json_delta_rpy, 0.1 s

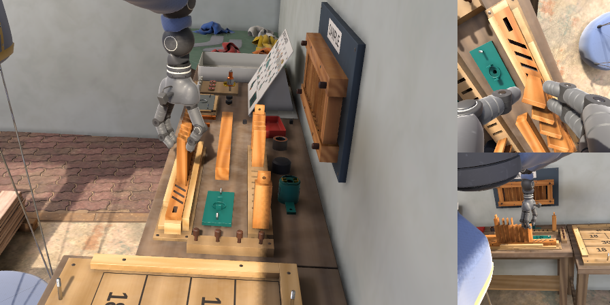R 739 -203 155, 2 3 -100, -88 47 0, 36, tips 0 -31 177, 15 23 176, -15 32 178. Base. Camera 909 -1468 698, -3 91 -41, 100 5 4

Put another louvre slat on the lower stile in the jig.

{"arm": {"position": {"x": 3.9, "y": 3.9, "z": 9.6}, "rotation": {"roll": 0.1, "pitch": 0.0, "yaw": 1.0}, "grip": 0.27, "middle": {"middle_x": 0.0, "middle_y": -0.9, "middle_z": 0.1}}}
